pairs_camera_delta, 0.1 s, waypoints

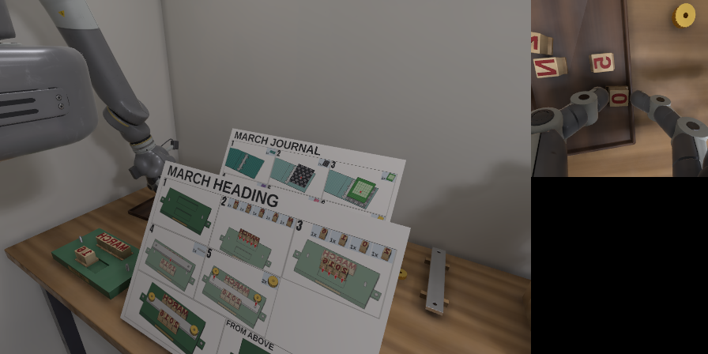R -278 68 859, 24 82 52, 81 13 -57, 24, tips 0 -25 176, 30 125 157, 0 23 178, -30 124 157. Base. Camera 1265, 2 -91 -42

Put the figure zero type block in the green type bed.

position x=+0 y=+1 z=+1 rotation rx=+0.2 ry=-0.3 rz=-0.1 grip=-20 thumb thumb_x=+0 thumb_y=+3 thumb_z=+0 index index_x=+0 index_y=+0 index_z=+0 middle middle_x=+0 middle_y=-3 middle_z=+0 ring ring_x=+0 ring_y=+0 ring_z=+1 | base forward=-1 left=+0 turn_left=+0.0
